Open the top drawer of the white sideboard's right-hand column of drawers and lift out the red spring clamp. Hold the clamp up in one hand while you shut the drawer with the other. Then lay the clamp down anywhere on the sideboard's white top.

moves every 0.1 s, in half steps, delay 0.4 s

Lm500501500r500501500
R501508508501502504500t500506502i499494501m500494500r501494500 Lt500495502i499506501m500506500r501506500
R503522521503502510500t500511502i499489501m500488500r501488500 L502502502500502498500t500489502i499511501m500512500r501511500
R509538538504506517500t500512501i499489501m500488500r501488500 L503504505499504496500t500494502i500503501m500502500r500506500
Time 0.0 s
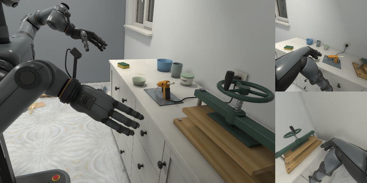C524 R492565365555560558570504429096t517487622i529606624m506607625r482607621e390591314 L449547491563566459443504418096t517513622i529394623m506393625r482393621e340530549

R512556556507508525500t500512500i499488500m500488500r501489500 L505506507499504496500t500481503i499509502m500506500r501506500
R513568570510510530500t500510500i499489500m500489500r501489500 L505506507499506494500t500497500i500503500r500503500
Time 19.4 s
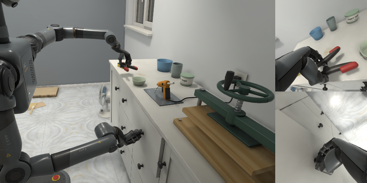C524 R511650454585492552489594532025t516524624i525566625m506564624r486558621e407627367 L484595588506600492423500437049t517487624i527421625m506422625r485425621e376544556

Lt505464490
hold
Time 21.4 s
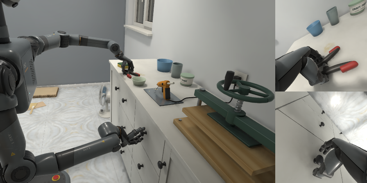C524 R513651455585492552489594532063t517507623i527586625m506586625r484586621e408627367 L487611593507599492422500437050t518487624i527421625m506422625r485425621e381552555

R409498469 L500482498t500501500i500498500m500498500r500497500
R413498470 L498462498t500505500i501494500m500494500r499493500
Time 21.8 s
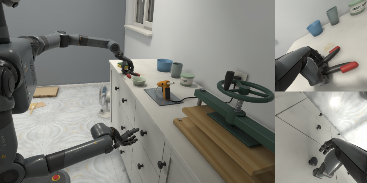C524 R501651451585493552489594531063t517507623i527586625m506586625r484586621e396627362 L487611593506599492422500437054t517490624i527419625m506420625r485424621e380551555

R477500493 L466430471i500496500m500494500
L447440456t500501500
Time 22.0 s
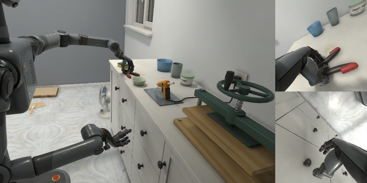C524 R491650447585493552489594531063t517507623i527586625m506586625r484586621e387626359 L487607593507599492422500437058t517491624i527416625m506418625r485421621e380550555

L440450449
L444460452r500499500
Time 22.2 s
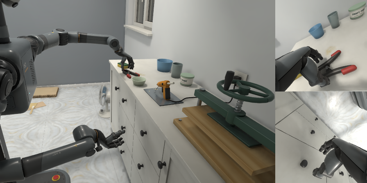C524 R486650446585493552489594531063t517507623i527586625m506586625r484586621e382625357 L485599591507599492422500437071t517497624i528409625m506411625r484412621e377547556

L457474462
L471484476
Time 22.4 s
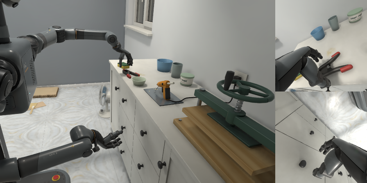C524 R485651445585493552489594531063t517507623i527586625m506586625r484586621e381625357 L481594588507599493422501437074t517499624i528408625m506409625r484409621e374544556

L486492488
hold
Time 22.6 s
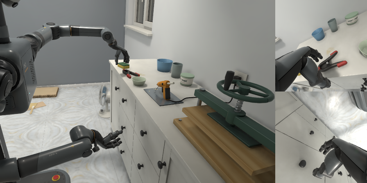C524 R485650445585492552489594532063t517507623i527586625m506586625r484586621e381625356 L473588582507599493422501437074t517499624i528409625m506409625r483409621e363538556

hold
hold
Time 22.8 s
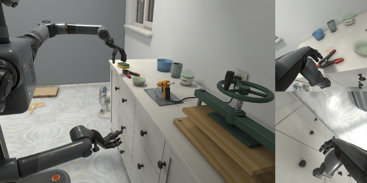C524 R485650445585492552489594532063t517507623i527586625m506586625r484586621e381625356 L471586579507599493422501437074t517499624i528409625m506409625r483409621e361537555

hold
hold
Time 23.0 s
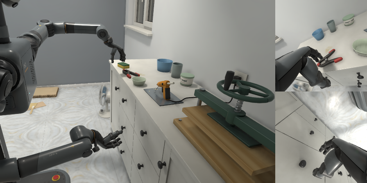C524 R485650445585492552489594532063t517507623i527586625m506586625r484586621e381625356 L469586579507599493422501437074t517499624i528409625m506409625r483408621e359536555

hold
hold
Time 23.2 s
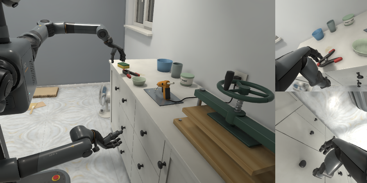C524 R485651445585492552489594532063t517507623i527586625m506586625r484586621e381625356 L470586579507599492422500437074t517499624i528409625m506409625r483408621e359536555

hold
L500500500
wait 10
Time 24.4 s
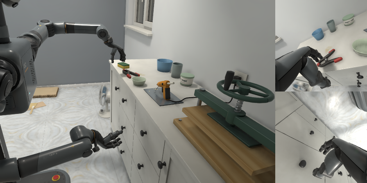C524 R485651445585492552489594532063t517507623i527586625m506586625r484586621e381625356 L470586579507599492422500437074t517499624i528409625m506409625r483408621e359537555

hold
hold
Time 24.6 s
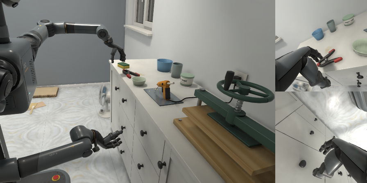C524 R485651445585492552489594532063t517507623i527586625m506586625r484586621e381625356 L470586579507599492422500437074t517499624i528409625m506409625r483408621e359537555

hold
hold
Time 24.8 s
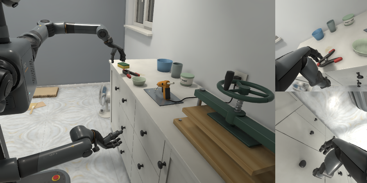C524 R485651445585492552489594532063t517507623i527586625m506586625r484586621e381625356 L470586579507599492422500437074t517499624i528409625m506409625r483408621e359537555

done
